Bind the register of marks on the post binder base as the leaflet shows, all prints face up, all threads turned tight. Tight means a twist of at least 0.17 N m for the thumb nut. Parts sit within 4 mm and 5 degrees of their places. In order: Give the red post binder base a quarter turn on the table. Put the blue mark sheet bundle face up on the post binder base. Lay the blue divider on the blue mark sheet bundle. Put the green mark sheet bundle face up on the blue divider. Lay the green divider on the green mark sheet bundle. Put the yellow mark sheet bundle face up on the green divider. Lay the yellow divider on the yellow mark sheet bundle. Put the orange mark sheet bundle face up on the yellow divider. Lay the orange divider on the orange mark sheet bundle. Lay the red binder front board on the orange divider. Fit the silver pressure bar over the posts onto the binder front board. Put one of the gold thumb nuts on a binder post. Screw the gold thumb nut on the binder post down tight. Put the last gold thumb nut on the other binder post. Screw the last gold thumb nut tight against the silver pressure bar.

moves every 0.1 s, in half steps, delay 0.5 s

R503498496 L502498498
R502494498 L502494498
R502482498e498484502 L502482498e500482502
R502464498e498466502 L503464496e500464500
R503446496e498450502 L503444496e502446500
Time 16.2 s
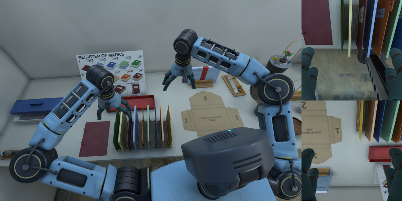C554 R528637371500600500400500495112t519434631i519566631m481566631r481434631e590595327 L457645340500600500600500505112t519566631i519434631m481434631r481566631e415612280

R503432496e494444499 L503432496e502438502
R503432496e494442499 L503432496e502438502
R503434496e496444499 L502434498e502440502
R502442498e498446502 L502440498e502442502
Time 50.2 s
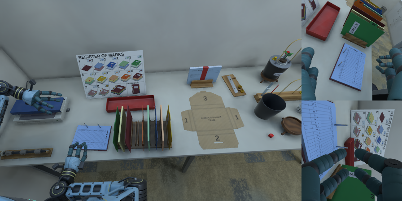C554 R406690325502522598495403522015t519484631i519514631m481515631r481485630e481672269 L371663368587549494519457412112t519566631i519434631m481434631r481566631e315659298

R536414610494478470500e546418542
R542416605492476470500e548412534
R555424589488474469500
R569434572482472468500
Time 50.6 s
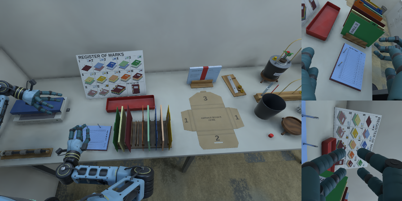C554 R410675343495521598479404519017t519483631i519516631m481517631r481483631e489663278 L372663368587549494519457412112t519566631i519434631m481434631r481566631e315660298

R581452543476470470500
R588468520471470472500
R592482499468472475500
R595492487466472475500
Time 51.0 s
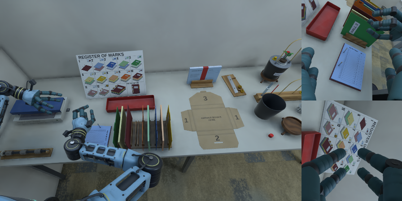C554 R416662360487527595460411519017t519483631i519517631m481517631r481483631e496649284 L372663368587549494519457412112t519566631i519434631m481434631r481566631e315660298

R596498479466472477500
R597500477464472476500
R597500477464472476500
R596500479464472476500
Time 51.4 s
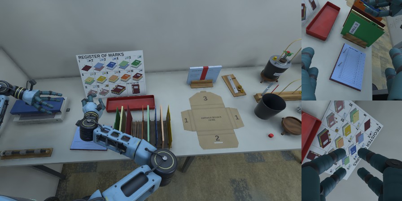C554 R430656366477543587441422523017t519483631i519517631m481517631r481483631e508634279 L372663368587549494519457412112t519566631i519434631m481434631r481566631e315660298

R594502479464472476500
R592504478464472474500
R593504476464472474500
R593504476464470474500
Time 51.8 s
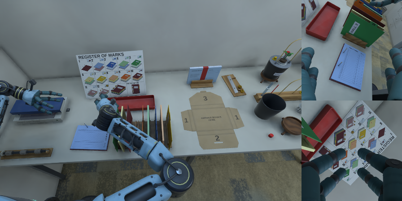C554 R446657363472562574428436526017t519483631i519517631m481517631r481483631e516624269 L372663368587549494519457412112t519566631i519434631m481434631r481566631e315660298

R593504476463470474500
R591506476463470474500
R590504478463472474500e492486527
R592506478463472474500
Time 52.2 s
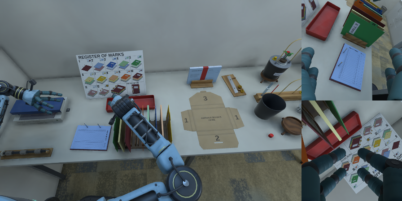C554 R461657360472578556416452525017t519483631i519517631m481517631r481483631e518620265 L372663368587549494519457412112t519566631i519434631m481434631r481566631e315660298

R592504478463472474500
R593508476463472474500
R593514476463472472500
R588526478465474472500
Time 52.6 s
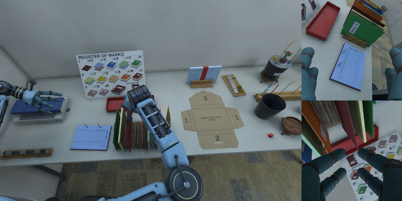C554 R477658356477591535407469518017t519483631i519517631m481517631r481483631e517618266 L372663368587549494519457412112t519566631i519434631m481434631r481566631e315660298

R567554483472480478500
R544578487481486484500
R520570490
R508542493
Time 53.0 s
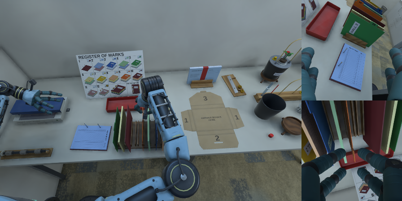C554 R493659353486598514401485507017t519483631i519517631m481517631r481483631e515617271 L372663368587549494519457412112t519566631i519434631m481434631r481566631e315660298

hold
hold
hold
hold
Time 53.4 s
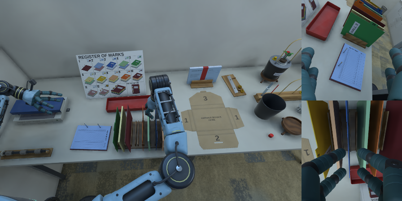C554 R502669351494600501400494498017t519483631i519517631m481517631r481483631e514619274 L372663368587549494519457412112t519566631i519434631m481434631r481566631e315660298

hold
hold
R496498497
R495498497
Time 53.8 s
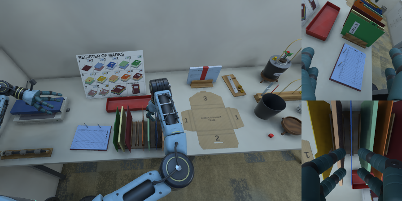C554 R502671351495600500400495498017t519483631i519517631m481517631r481483631e514619274 L372663368587549494519457412112t519566631i519434631m481434631r481566631e315660298

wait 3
R500522498
R502546498
R500558498
R498558498
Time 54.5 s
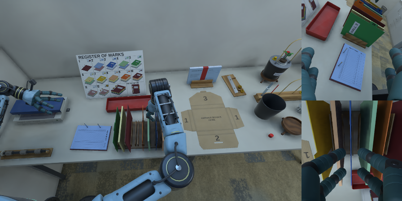C554 R502671351495600500400495498017t519483631i519517631m481517631r481483631e514619274 L372663368587549494519457412112t519566631i519434631m481434631r481566631e315660298

R496550497
R496542497
R498526498
hold
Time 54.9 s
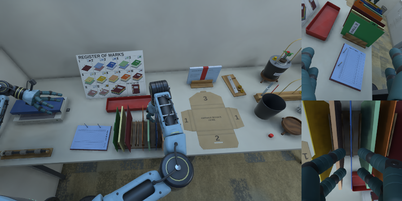C554 R502677351495600500400495498017t519483631i519517631m481517631r481483631e514621274 L372663368587549494519457412112t519566631i519434631m481434631r481566631e315660298

hold
Rt500504501i500494500m500495500r500505500
hold
R500500498500500502500t500504500m500495500r500505500
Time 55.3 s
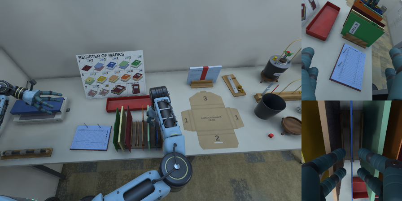C554 R502684351495600500400495498017t519483631i519517631m481517631r481483631e513623274 L372663368587549494519457412112t519566631i519434631m481434631r481566631e315660298

Rt500506500i500494500m500495500r500505500
Rt500506500i500494500m500495500r500505500
Rt500505500i500494500m500495500r500505500
Rt500505500i500495500m500495500r500505500
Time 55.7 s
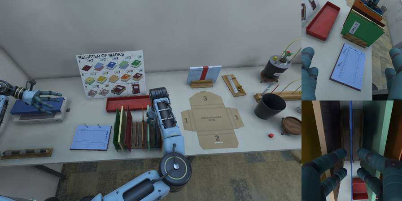C554 R502685351496600500400496498011t519487631i519514631m481514631r481487631e513623274 L372663368587549494519457412112t519566631i519434631m481434631r481566631e315660298

Rt500502500i500497499m500499500r500501500
Rt500513493i500480489m500482490r500518490
Rt500524484i500464473m500466475r500534475
Rt500531476i500456459m500458462r500541462
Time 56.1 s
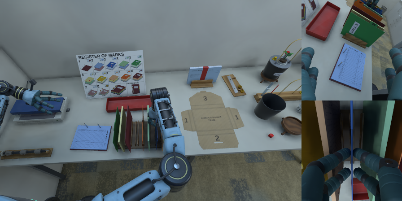C554 R502685351495600500400495498000t519492632i519508632m481509631r481492631e513623274 L372663368587549494519457412112t519566631i519434631m481434631r481566631e315660298

Ri500457460m500459463r500540463
Rt500529478m500460464r500539464
R498480498
R500448498e501478504
R502416511508502500500
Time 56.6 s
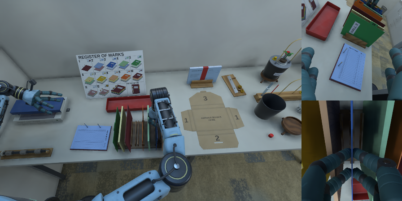C554 R502685351495600500400495498000t519495630i519506631m481506630r481495630e513623274 L372663368587549494519457412112t519566631i519434631m481434631r481566631e315660298

R502394531521502498500
R499386553533502497500
R498384569542500496500
R496384577546500495500
R495384581548502496500
